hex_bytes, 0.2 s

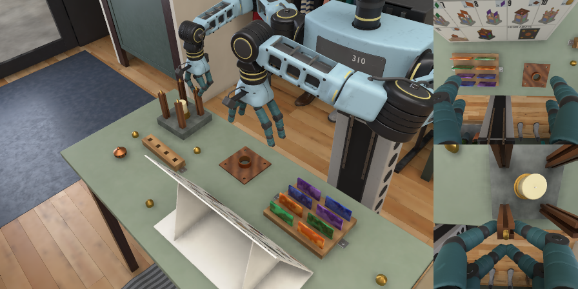R -132 760 1131, 0 100 0, -72 0 70, 14, tips 19 -15 130, 19 15 130, -19 5 130, -19 -5 130. L 38 581 692, 0 100 0, -67 0 74, 112, tips 19 66 131, 19 -66 131, -19 -66 131, -19 66 131. Base. Camera 895, -6 67 74, 100 10 0

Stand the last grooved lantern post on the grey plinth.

8007F3813800800800FFD800800800800800800800800800800800800800800800800800800000800800800800800800800800800800800800800800800
